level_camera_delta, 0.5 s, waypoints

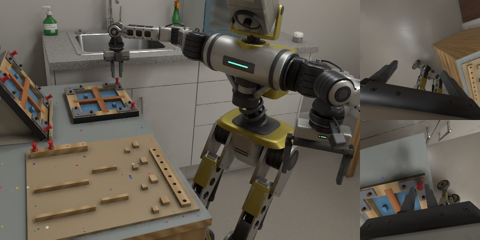R -263 592 1630, 0 100 0, 93 0 37, 24. L 329 467 700, 0 100 0, -96 0 30, 110. Base. Camera 671, 2 45 89, 100 -6 0

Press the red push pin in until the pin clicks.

R500504500500500500476 L500500500 B500500500
